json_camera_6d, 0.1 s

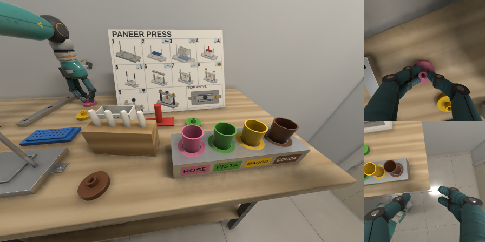R 349 -9 149, -2 56 83, 100 -3 5, 56, tips 0 -37 145, 12 36 147, -12 36 146. L -402 -97 519, 0 80 59, 97 15 -20, 10, tips 0 14 145, 12 -13 147, -12 -14 147. Base. Head 21 36. Camera 255, 0 -81 -59
{"right": {"position": [0.349, -0.009, 0.149], "rotation": [-0.053, -0.830, 0.556, 0.998, -0.033, 0.045], "gripper": 0.056, "thumb": [0.000, -0.037, 0.145], "index": [0.012, 0.036, 0.147], "middle": [-0.012, 0.036, 0.146]}, "left": {"position": [-0.402, -0.097, 0.519], "rotation": [0.250, -0.574, 0.779, 0.968, 0.149, -0.201], "gripper": 0.010, "thumb": [0.000, 0.014, 0.145], "index": [0.012, -0.013, 0.147], "middle": [-0.012, -0.014, 0.147]}, "base": [0.000, 0.000, 0.000], "head": [0.362, 0.629]}

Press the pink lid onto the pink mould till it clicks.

{"right": {"position": [0.349, -0.009, 0.149], "rotation": [-0.053, -0.829, 0.556, 0.998, -0.033, 0.045], "gripper": 0.056, "thumb": [0.000, -0.037, 0.145], "index": [0.012, 0.037, 0.147], "middle": [-0.012, 0.035, 0.146]}, "left": {"position": [-0.402, -0.096, 0.519], "rotation": [0.250, -0.574, 0.780, 0.968, 0.149, -0.200], "gripper": 0.003, "thumb": [0.000, 0.008, 0.142], "index": [0.012, -0.008, 0.144], "middle": [-0.012, -0.009, 0.145]}, "base": [0.000, 0.000, 0.000], "head": [0.361, 0.628]}
